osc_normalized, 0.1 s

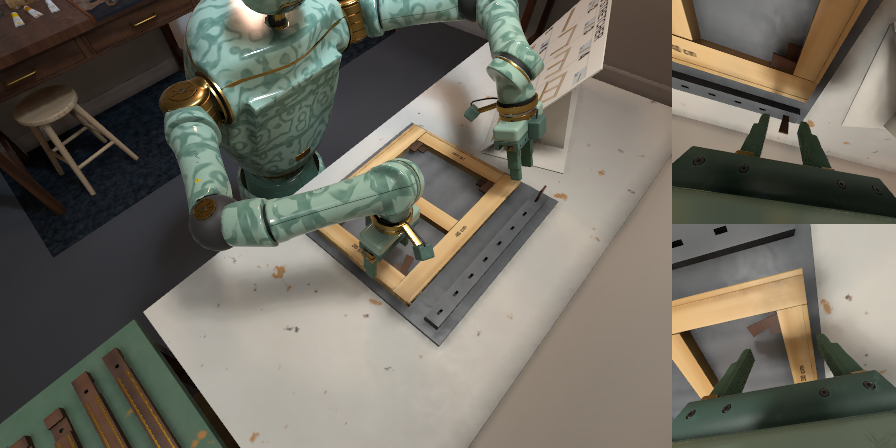R 620 -156 52, 0 0 -100, 1 -100 0, 87. L 703 170 97, 41 -2 -91, -6 100 -5, 40. Base. Camera 835 -447 688, -44 36 -82, 70 71 -7

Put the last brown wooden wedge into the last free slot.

[0.003, 0.002, -0.003, 0.000, 0.000, 0.000, -0.59, 0.037, 0.007, -0.015, 0.004, -0.003, -0.008, 0.27, 0.000, 0.000, 0.000]
